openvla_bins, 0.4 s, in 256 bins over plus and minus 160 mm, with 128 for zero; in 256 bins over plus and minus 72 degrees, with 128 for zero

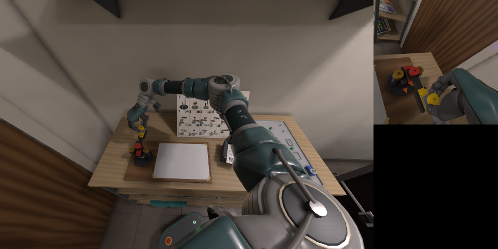R -241 15 656, 0 64 77, -83 43 -36, 19, tips 15 29 126, 25 62 127, 6 64 127, -10 40 66, -21 39 60. Base. Head -29 50. Camera 691, 0 -64 -77

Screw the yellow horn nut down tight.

127 128 128 128 134 135 8 129 139 122 126 126 126 127 119 125 128 128 125 128 128 125 128 128 128 128 128
